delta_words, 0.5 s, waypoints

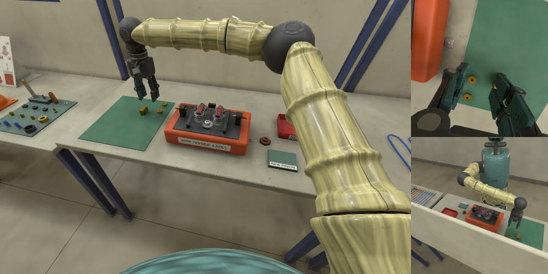R -236 401 667, 1 100 -1, -97 1 24, 46. Base. Head -7 44. Camera 531, 0 70 72, 100 0 0

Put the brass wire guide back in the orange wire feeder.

R left 59 down 48 away 24 tipaway 1 B500500500
